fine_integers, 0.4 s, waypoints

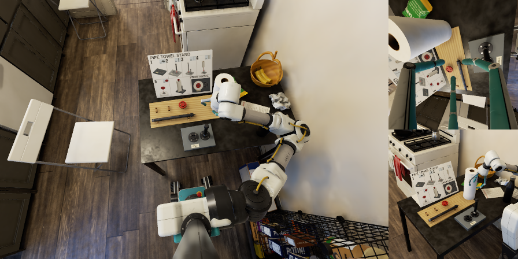R 535 -179 265, 37 9 -93, -67 71 -20, 52, tips 0 -32 199, 29 17 199, -28 16 200. Camera 88 -17 1074, 37 -5 -93, -15 -99 0
53499,-17940,26508,-10650,25426,-891,5233,0,-3197,19906,2859,1661,19931,-2837,1621,19962

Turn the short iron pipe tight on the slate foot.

50359,-16599,26919,-17071,23419,-1395,5249,0,-3257,19847,2865,1654,19928,-2831,1612,19961
